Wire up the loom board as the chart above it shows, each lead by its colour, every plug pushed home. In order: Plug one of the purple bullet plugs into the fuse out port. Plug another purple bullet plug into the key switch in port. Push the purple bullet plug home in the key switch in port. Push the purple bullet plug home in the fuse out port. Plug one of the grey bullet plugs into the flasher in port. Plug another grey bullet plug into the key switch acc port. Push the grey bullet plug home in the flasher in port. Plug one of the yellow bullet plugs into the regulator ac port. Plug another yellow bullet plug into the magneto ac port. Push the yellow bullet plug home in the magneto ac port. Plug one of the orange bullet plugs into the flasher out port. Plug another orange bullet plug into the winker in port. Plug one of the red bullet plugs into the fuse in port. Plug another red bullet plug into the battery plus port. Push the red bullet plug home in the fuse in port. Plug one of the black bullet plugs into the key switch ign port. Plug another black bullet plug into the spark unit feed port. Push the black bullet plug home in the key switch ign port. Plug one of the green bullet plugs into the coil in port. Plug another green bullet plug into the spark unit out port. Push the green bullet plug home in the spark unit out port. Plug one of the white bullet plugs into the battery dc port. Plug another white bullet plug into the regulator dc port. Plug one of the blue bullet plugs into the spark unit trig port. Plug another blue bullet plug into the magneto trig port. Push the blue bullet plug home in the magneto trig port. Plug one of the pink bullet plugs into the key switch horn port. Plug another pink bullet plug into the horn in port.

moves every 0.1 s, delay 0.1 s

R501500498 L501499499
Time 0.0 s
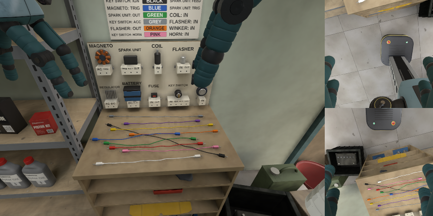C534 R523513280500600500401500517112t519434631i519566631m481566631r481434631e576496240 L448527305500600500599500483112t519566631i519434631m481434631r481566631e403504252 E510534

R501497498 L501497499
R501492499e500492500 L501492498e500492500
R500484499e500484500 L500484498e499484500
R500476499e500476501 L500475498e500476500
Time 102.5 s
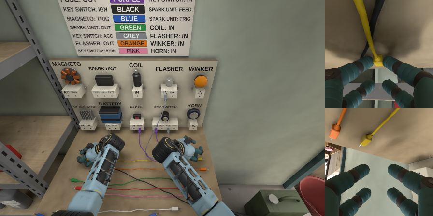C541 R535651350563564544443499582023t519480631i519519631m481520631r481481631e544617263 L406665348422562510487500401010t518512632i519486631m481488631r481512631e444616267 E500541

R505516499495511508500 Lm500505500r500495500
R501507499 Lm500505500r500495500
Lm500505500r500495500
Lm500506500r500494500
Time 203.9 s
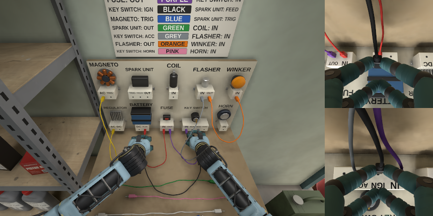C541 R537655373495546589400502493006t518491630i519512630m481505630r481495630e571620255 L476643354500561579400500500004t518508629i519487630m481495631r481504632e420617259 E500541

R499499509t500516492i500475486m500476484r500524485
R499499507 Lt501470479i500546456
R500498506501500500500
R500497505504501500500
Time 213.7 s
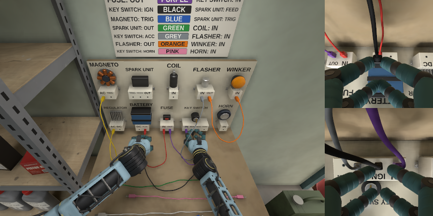C541 R537654374500526597400500500015t518488629i519518630m481511630r481489630e555624247 L476643354500561579400500500004t519509629i519488630m481495631r481504632e420617260 E500541

Rt501497502r500496501
Rt500502502i500497501m500496501r500503501
Rt500503501i500497501
R500500500t500505500i500496500m500495500r500505500
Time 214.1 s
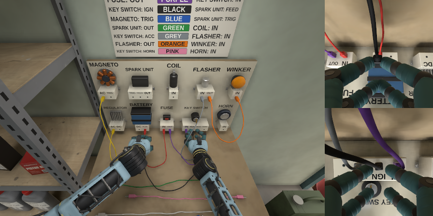C541 R537654373500526597400500500013t519486631i519516631m481514631r481486631e555624247 L476643354500561579400500500004t519509629i519488630m481495631r481504632e420617259 E500541

R500500502i500495500
R500500503t500504499i500495498m500495498r500505498
R500499506t500509496i500487495m500486494r500513494
R500499508t500501500i500498500m500499500r500501500
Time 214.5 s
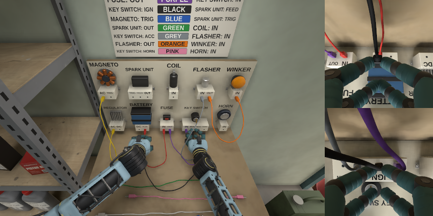C541 R537654374500526597400500500003t519491631i519510630m481509631r481491630e554624248 L476643354500561579400500500004t519509629i519488630m481495631r481504632e420617259 E500541

R500498511t500498501m500503501
R500498513i500501502r500497502
R500498513t500498501
R501498514
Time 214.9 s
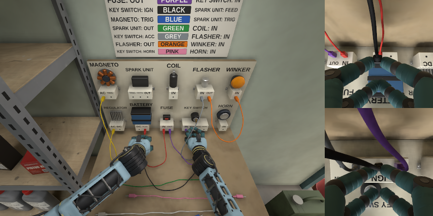C541 R537654378500526597400500500002t519491630i519509630m481509631r481491631e554623252 L476642355500561579400500500004t519509629i519488630m481495631r481504632e420617261 E500541

R501498513
R501499512i500501502
hold
hold
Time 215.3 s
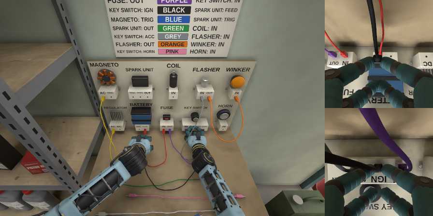C541 R537653380500526596400500500009t519487632i519512632m481509631r481491631e554622254 L476643355500561579400500500004t519509629i519488630m481495631r481504632e420617261 E500541

Rt500503500i500497500
Ri500497500
Rt500504499i500497499
Rt499499499i500502498m500506500r500494500 L500498500
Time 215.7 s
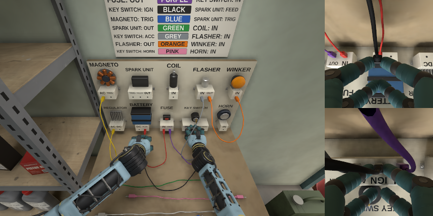C541 R537653380500526597400500500008t519487633i519512633m481509631r481491631e553622254 L476643354500561579400500500004t519509629i519488630m481495631r481504632e420617260 E500541

Rt499493499i500507498m500510501r500490500 L500493500
Rt500492499i500509498m500509501 L499485501
R500500498500500500500t500491499i500510499m500506500 L498475503501500500500
R500500498t500491500i500511500 L498467504502500500500
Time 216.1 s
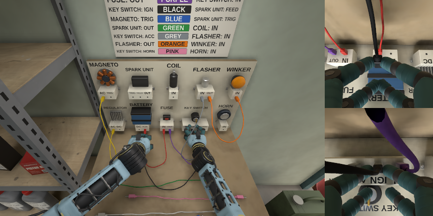C541 R537653380500526597400500500011t518485630i519512629m481518632r481482631e553622254 L476640355500561579400500500004t519509629i519488630m481495631r481504632e420617260 E500541

Rt500491500i500512501 L498463505
R501500497499500500500t500492501i500513502 L498462505502500500500
R502497486493501500500t500492502i500514503 L498462505502500500500
R501495471485500500500i500514504 L498461505502500500500t500471481
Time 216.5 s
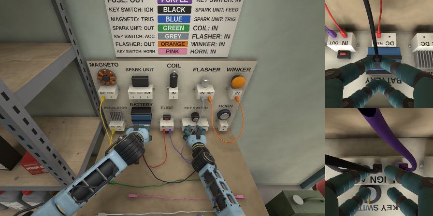C541 R537653380500527596400500500018t518482629i519516628m481520631r481481631e554622254 L475627357500560580400500500004t519509629i519488630m481495631r481504632e419615264 E500541

R495494450477498500500t501493502i500511503 L499461504502500500500
R485493433473493500500t501498501i500500501 L499461505502500500500
R473489424477488499500t500504500i500494500 L498462507503500500500
R469485422485483498500t500505500i500492500 L497464511
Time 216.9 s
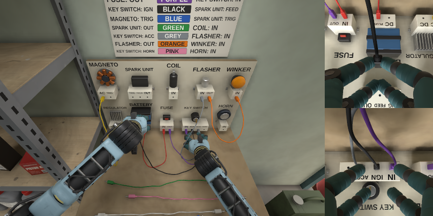C541 R535651362498550586400500497035t519475631i519527632m481520631r481481631e568623247 L474613359500558582400500500004t519509629i519488630m481495631r481504632e419612268 E500541

R485482423491480499500t500505500e545490459 L498470518
R505480425494479499500e560479456 L499477524501500500500
R518482437496482500500e562472462 L500485524
R520487453497486500500e553470473 L501492520
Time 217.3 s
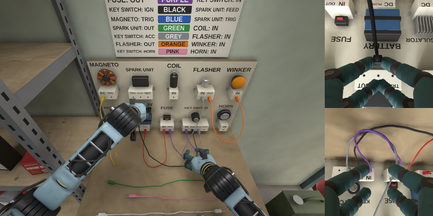C541 R531645336481560578403501475023t519480631i519520632m481520631r481481631e584621233 L474604366500557583400500500004t519509629i519488630m481495631r481504632e422608275 E500541

R513492473498491500500e533479486 L500496511
Re516489494 L498499505
hold
R499499498
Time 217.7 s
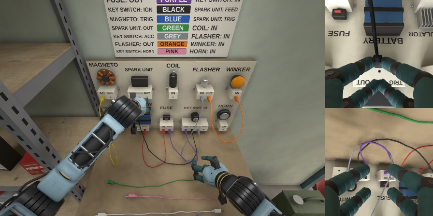C541 R535643327473562574406500466023t519481631i519520632m481520631r481481631e597613226 L473602370500556583400500500004t519509629i519488630m481495631r481504632e423606278 E500541

hold
hold
hold
L500498506504502501500
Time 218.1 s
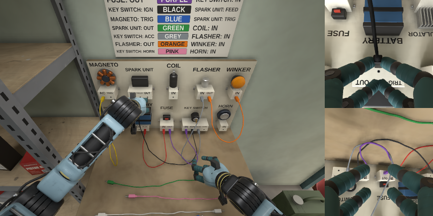C541 R535643327473562574406500465023t519481631i519520632m481520631r481481631e598612226 L473602370500556583400500500004t519509629i519488630m481495631r481504632e423606278 E500541

L499496512506504501500
L498496515506504501500
L498497514
L499499511
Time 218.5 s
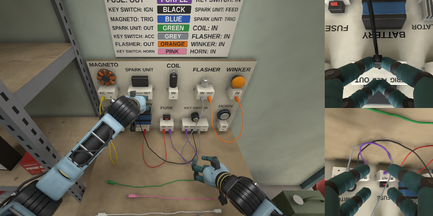C541 R535643327473562574406500465023t519481631i519520632m481520631r481481631e598612226 L473602374502552586400499503004t519509629i519488630m481495631r481504632e422605278 E500541

L500499508
L500499506
L500499506
L499498506504499499500
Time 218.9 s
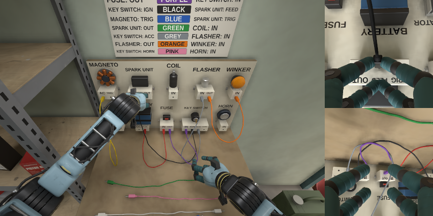C541 R535643327473562574406500465023t519481631i519520632m481520631r481481631e598612226 L473601378503551586400499504004t519509629i519488630m481495631r481504632e423604279 E500541

L499496505507499499500
L500496503507499500500
hold
hold
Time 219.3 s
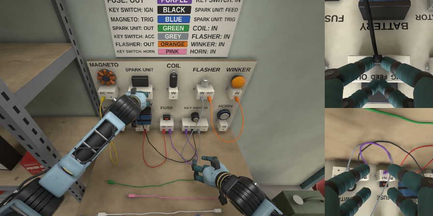C541 R535642327473562574406500465023t519481631i519520632m481520631r481481631e598612227 L473600380502546589400499503004t519509629i519488630m481495631r481504632e423604280 E500541

L499500502
hold
hold
L498499503510498499500
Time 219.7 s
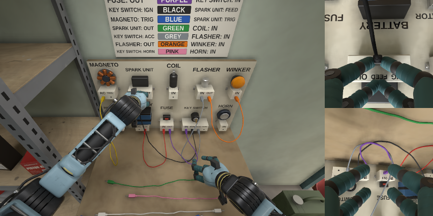C541 R535643327473562574406500465023t519481631i519520632m481520631r481481631e598612227 L473600380502545589400499503004t519509629i519488629m481495631r481504632e423604280 E500541

L498499504519497498500
L498499505519498499500
L498500507514499499500
L498501510
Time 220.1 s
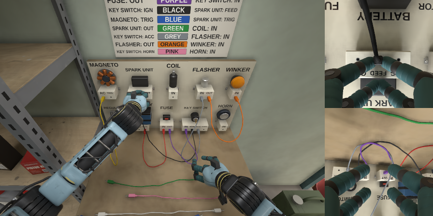C541 R535642327473562574406500465023t519481631i519520632m481520631r481481631e597613227 L473600381500530595400500500004t519509629i519489629m481495631r481504632e423607277 E500541

L498501512
L498501513
L498502514
Lt499467476i500544461
